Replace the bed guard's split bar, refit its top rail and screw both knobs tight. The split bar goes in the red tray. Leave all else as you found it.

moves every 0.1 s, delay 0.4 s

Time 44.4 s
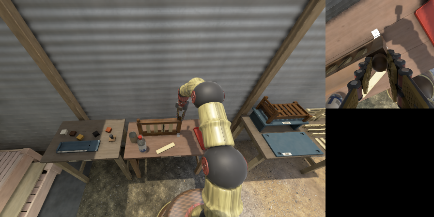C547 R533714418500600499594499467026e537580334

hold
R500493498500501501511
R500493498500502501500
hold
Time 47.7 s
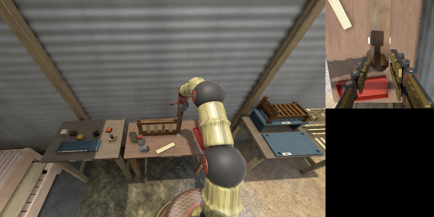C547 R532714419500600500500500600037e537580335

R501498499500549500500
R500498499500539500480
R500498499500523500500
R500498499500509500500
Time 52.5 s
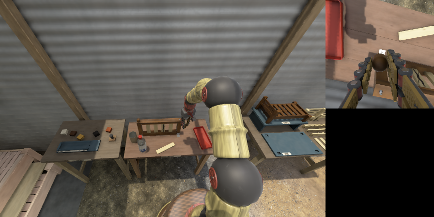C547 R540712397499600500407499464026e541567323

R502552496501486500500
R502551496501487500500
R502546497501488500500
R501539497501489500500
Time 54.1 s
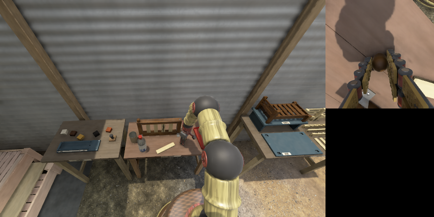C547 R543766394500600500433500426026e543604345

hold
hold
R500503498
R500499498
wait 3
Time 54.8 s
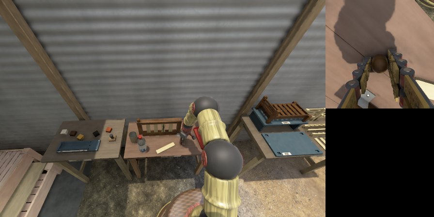C547 R543768393500600499433499425034e543605344

R500494498500503500500
R500488498500507500500
R500476499500515500500
R499466499500522500503
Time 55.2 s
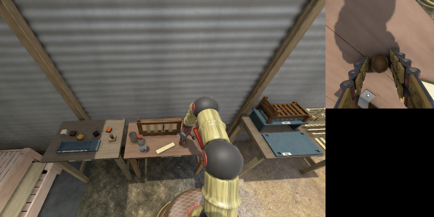C547 R543768393500600500433500425042e543605344

R492455500500531500500
R483451500500537500500
R471453501500539500500
R462458501499540501500
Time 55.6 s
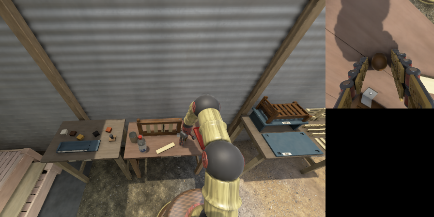C547 R543763392500600500426500433043e543601342

R457462501499540501500
R456462501499539501500
R456462501499539501500
R456461502500539501500
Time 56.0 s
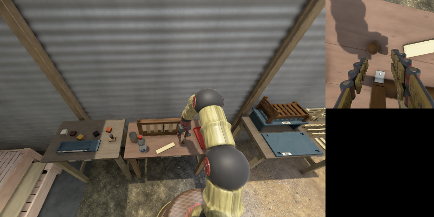C547 R536745393500600501403500477044e538587335

R457462501500539501500
R457463501500539501500
R456464503499539501500
R455466504499540501500
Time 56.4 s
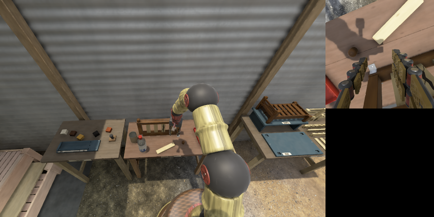C547 R518730393500600500406500533046e529577329

R453469507500541502500
R452474510500542502500
R451479514499542501500
R450484518499541501500
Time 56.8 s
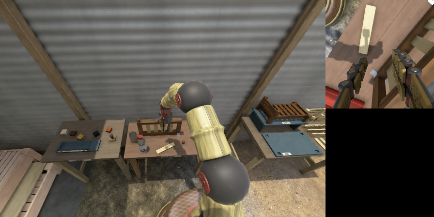C547 R500715394501600500438500578046e520571323

R450490521500540501500
R451494522500539501500
R455496520500536501500
R460496519501532501500
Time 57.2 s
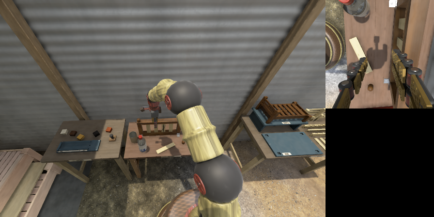C547 R480704399500600500493500600046e512571322

R468496515501526501500
R475497512501521501500
R484498507501514501500
R491498504500508501500
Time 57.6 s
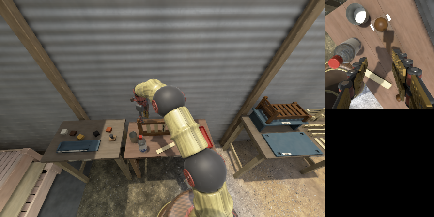C547 R459701408501600499547501588046e502580327

R497497502500504501500
hold
hold
hold
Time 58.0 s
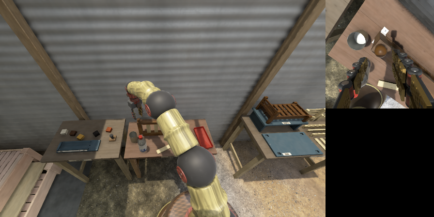C547 R449701413500600500571500570046e496587330

R501502499
R502507499
R503516500
R503521501501500500500
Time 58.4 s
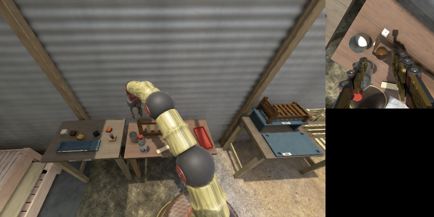C547 R447701414500600499575500567046e495588330

R503523500
R502519500501500500471
R502513499
R501507499
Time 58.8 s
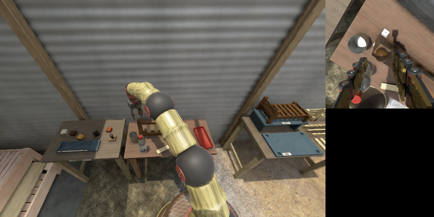C547 R447704414500600500574500567046e495590332

R501503499
hold
hold
hold
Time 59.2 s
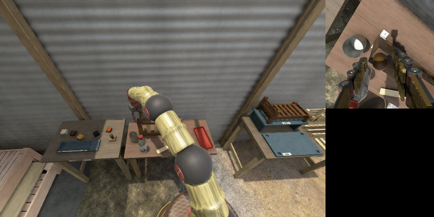C547 R448713415500600500574500567046e494594333

hold
R501497498500489500500
R502497498500475500500
R502497498500460500500
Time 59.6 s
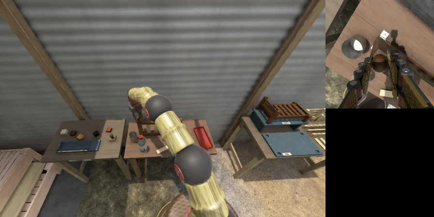C547 R447715415500600500574500567027e494595333

R502497499500449500500
R502497499500443500500
R502497499501442499500
R502497499501442499500
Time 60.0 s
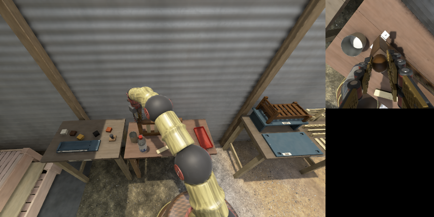C547 R447715415500600500562500578027e494595333

R502497500501443500500
R501497500501443500500
R501497501501442500500
R501497501502442500500
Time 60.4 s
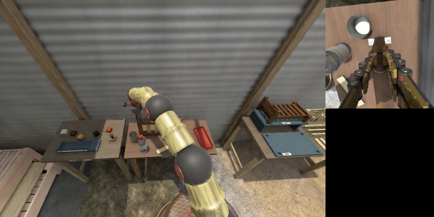C547 R448715414500600500489500599026e494595333

R501497501502442500500
R500497501502442500500
R500497501501442500500
R500497501501442500500
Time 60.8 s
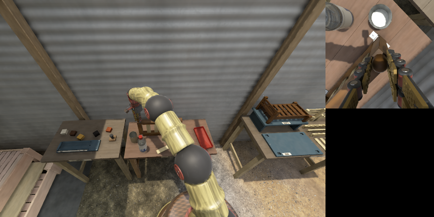C547 R448715414500600499426501568026e494595334

R500497501501443501500
R499497501501443501500
R499497501501442501500
R499497500501442501500
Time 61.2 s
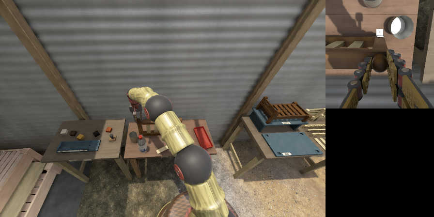C547 R448715415500600499402500480026e494595334

R498497500501442501500
R498497500501442501500
R498497499501442501500
R498497499501442501500
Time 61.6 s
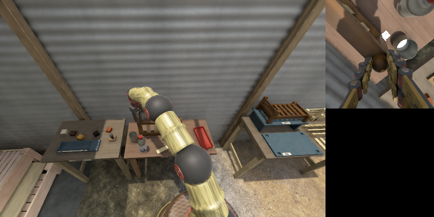C547 R448715415501600499449500414026e494596334

R499497499501442501500
R499497498501443501500
R499497498501443501500
R499497498501442501500
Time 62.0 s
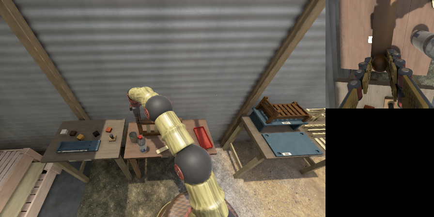C547 R448715415501600499530499404026e494596334

R499497498501444501500
R500497498501453501500
R500497498501465501510
R500497498500481500500
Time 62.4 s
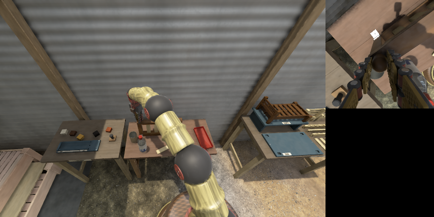C547 R448714415501600500590499457026e494595333

Re497503506
hold
R501497498500503500500
R501497498500509501500
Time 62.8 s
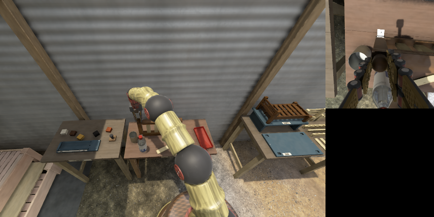C547 R448714415500600500597500524026e494595333

R501497498500518501500
R501498498500534500500
R501498499500549500500
R501499499500556500500
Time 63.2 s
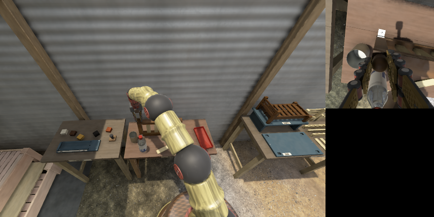C547 R448714415500600500596500529026e494594333

R501498499500558501500
R501498499499558501500
R501497499499558501500
R502498499500557500500
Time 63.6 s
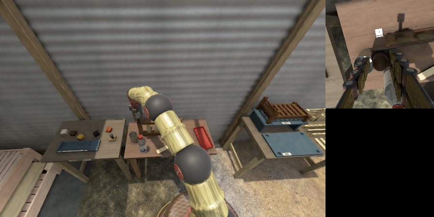C547 R447714415500600500599500483037e494594334

R502498499500557500500
R501498499500558500500
R501498499499558501500
R501498499499558501500
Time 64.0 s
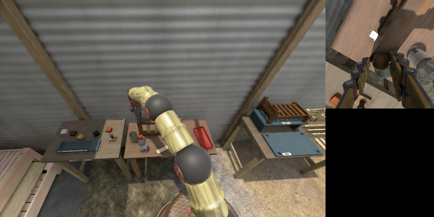C547 R447714415499600500553500415037e494594334

R502498499500558501500
R501498499500557500500
R501498498499557500500
R501498499499558501500
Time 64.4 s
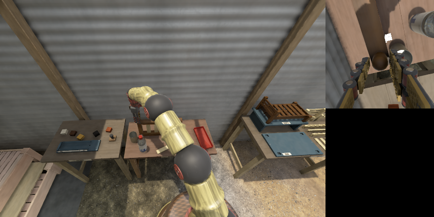C547 R447714415500600500473500404037e494594334

R502498499500558501500
R502498499500558500500
R501498498500557500500
R500498499500557501500
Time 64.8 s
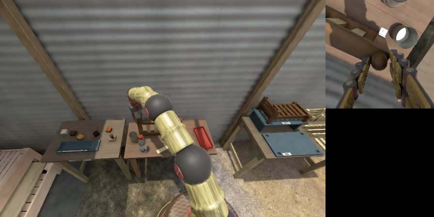C547 R447714415500600500411500455037e494594334

R501498499500558501500
R502497499499558501500
R502498499499558501500
R501498499500557501500
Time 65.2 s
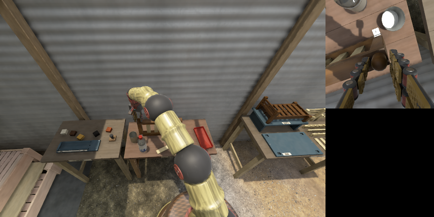C547 R448714415500600500407500536037e494594334

R501498499500557500500
R501498498500558500500
R501498499500557501500
R501498499500549501500
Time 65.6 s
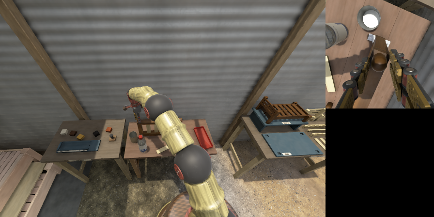C547 R448714415500600500464500593037e494594334

R501497499500539501480
R501498499500523500500
R501498499500509500500
hold
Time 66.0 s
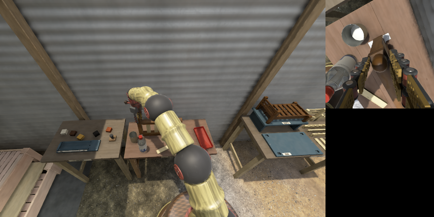C547 R448714415500600500545500590037e494594333

hold
R502498498500500500500
hold
R501498498
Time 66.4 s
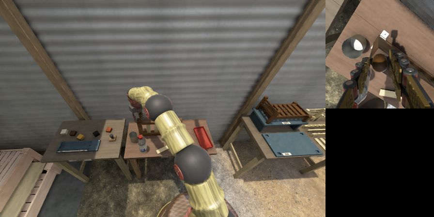C547 R447714415500600500574500567037e494594334

hold
hold
R501498498500488500500
R501498498500475500500
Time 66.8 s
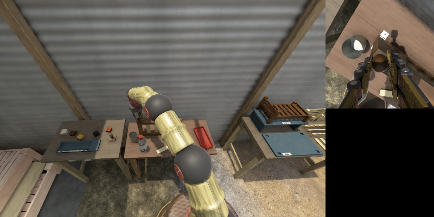C547 R448714415500600500574500567027e494594333

R501498498500460500500
R501498498500449499500
R502498499500443499500
R502498499501442500500
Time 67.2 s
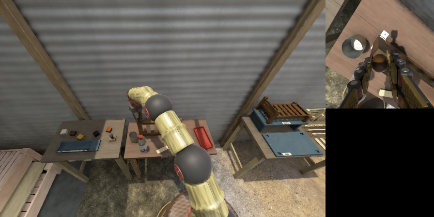C547 R447714415500600500570500571026e494594333

R502498499501443500500
R502498500501443500500
R501498500501442500500
R501498500501442500500
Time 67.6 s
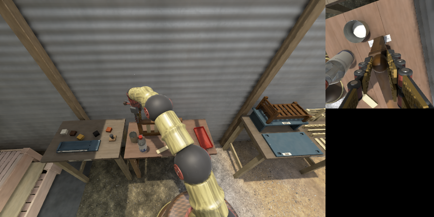C547 R447714415500600500510500599026e494595334

R501498500502442500500
R501498501502442500500
R501498501502442500500
R500498501501443500500
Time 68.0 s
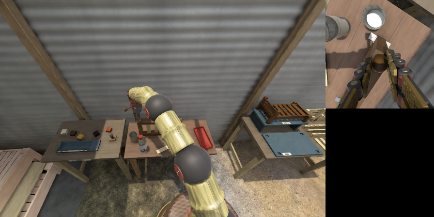C547 R448714415500600499433501575026e494595334

R500498501501443500500
R500498501501442500500
R499498501501442500500
R499498501501442500500
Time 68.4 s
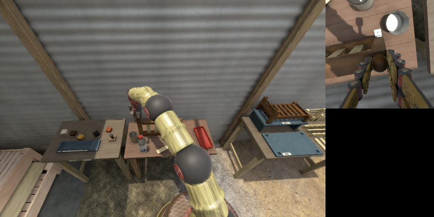C547 R448714415500600499400500501026e494595334

R499498501501442501500
R499498500501442501500
R499498500501442501500
R498498500501443501500
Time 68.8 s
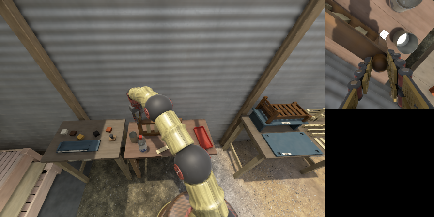C547 R448714415500600499432500426026e494595334

R498498499501443501500
R498498499501442501500
R499498499501442501500
R499498498501442501500
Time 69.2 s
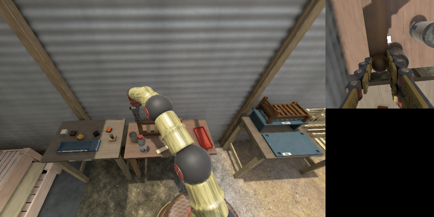C547 R448714415501600499509499400026e494595334

R499498498501442501500
R499498498501444501500
R500498498501453501500
R500498498501465501510
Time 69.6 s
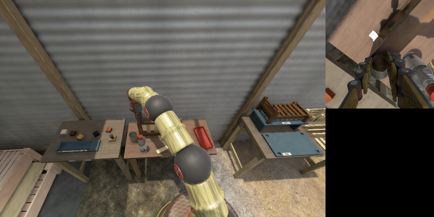C547 R448714415501600499580499440026e493595334

R500498498501481501500
hold
R500498498500500501500
R501497498500503501500
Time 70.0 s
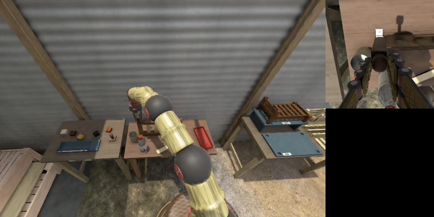C547 R448714415501600500599499513026e494595333

R501498499500509501500
R502498499500518500500
R502498499500534500500
R501498499500549501500
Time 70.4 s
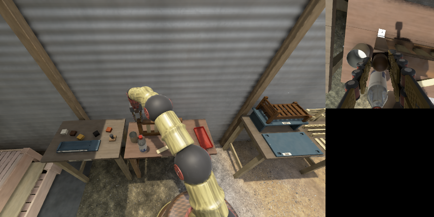C547 R447714415500600500596500529036e494595333

R501498499500556501500
R501498499499557500500
R501498499499558500500
R501498499500558500500
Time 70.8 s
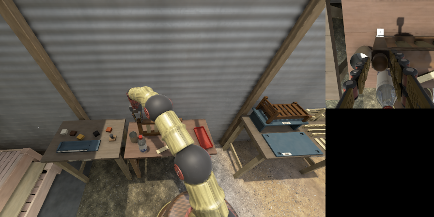C547 R448714415500600500600500502036e494595333

R501498499500558501500
R501497499500557501500
R502498499500557500500
R502498499500558500500
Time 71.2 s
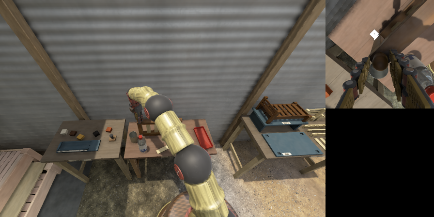C547 R447714415500600500570500428036e494595334

R501498499499558501500
R501498499499558501500
R501498499500557500500
R501498499500557500500
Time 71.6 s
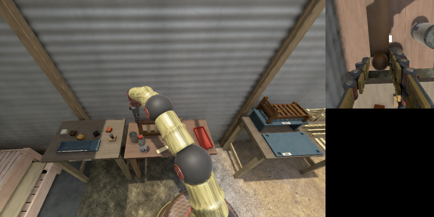C547 R447714415500600500494500400036e494594333

R501498499500558501500
R502498499500558501500
R502498498499558501500
R501498498499557501500
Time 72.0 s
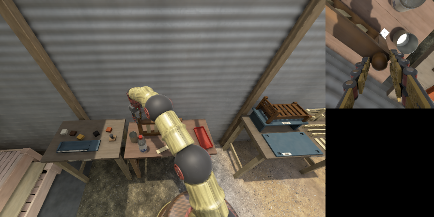C547 R447714415500600500422500437036e494595333

R501498499500557500500
R501498499500558500500
R501498499500558501500
R501498499500558501500
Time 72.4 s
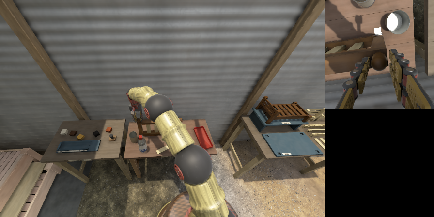C547 R448714415500600500401500516036e494594333

R501497499500557501500
R501498499499557501500
R501498499499558501500
R502498499500557500500
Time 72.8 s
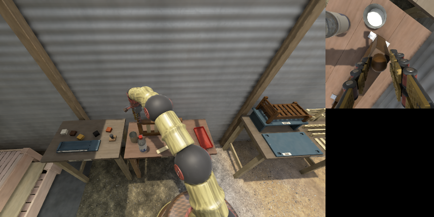C547 R448714415500600500445500584036e494595333

R501498499500549500500
R501498498500539500480
R501498499500523500500
R501497499500509500500
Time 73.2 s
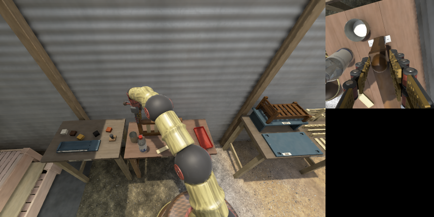C547 R447714415500600500525500597036e494595334

hold
Re498503505
R501498499
hold
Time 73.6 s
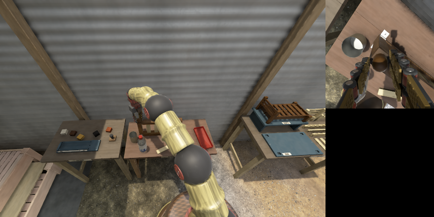C547 R448714415500600500573500568036e494595333

hold
hold
R501498499500489500500
R501498499501475500500
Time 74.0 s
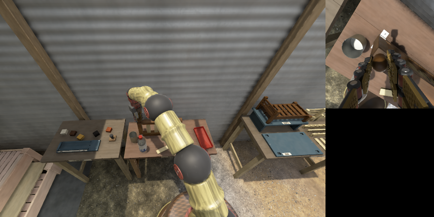C547 R447714415500600500574500567027e494594334

R501498499501460500500
R501498499501449500500
R501498499501444500500
R501498499501443500500
